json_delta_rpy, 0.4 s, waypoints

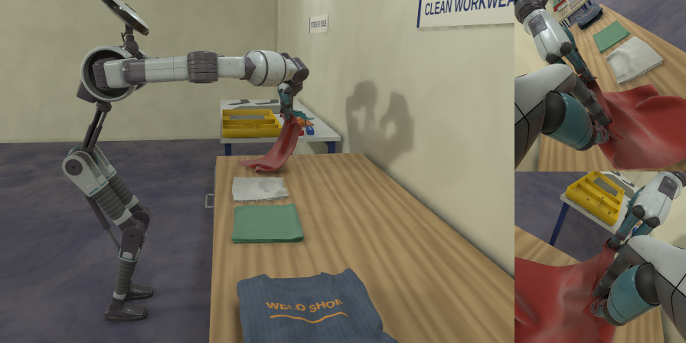R 849 -134 1064, 0 3 -100, 5 100 3, 1, tips 21 47 153, 27 69 156, 6 67 154. L 851 25 1072, 0 -3 -100, 0 100 -3, 0, tips 20 -49 154, 30 -69 155, 6 -67 156. Base. Camera 544 -2194 1417, 7 95 -29, 100 -8 0

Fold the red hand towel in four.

{"right": {"position": {"x": -10.0, "y": 0.8, "z": 50.0}, "thumb": {"thumb_x": 3.9, "thumb_y": 26.5, "thumb_z": -10.7}, "index": {"index_x": 1.9, "index_y": -21.5, "index_z": -8.7}, "middle": {"middle_x": 0.5, "middle_y": -7.6, "middle_z": -3.8}}, "left": {"position": {"x": -10.0, "y": 0.8, "z": 70.0}, "rotation": {"roll": -0.2, "pitch": 0.0, "yaw": -0.2}, "thumb": {"thumb_x": 5.2, "thumb_y": -28.7, "thumb_z": -11.5}, "index": {"index_x": -1.0, "index_y": 16.8, "index_z": -7.4}, "middle": {"middle_x": 0.7, "middle_y": 11.4, "middle_z": -5.8}}, "base": {"forward": 0.1, "left": -0.1, "turn_left": 0.0}}
